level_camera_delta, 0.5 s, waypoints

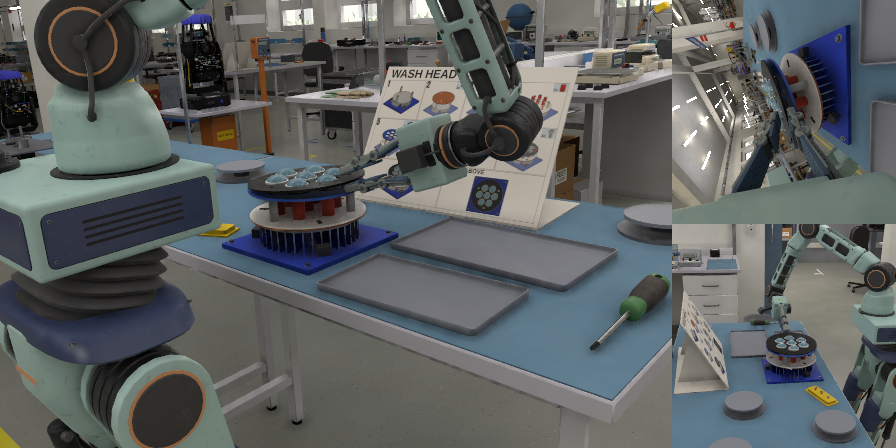R 17 239 1013, -71 33 62, 25 94 -22, 15. Base. Camera 371, -2 30 95, 100 6 0

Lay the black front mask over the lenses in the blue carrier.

R513505489497500496499
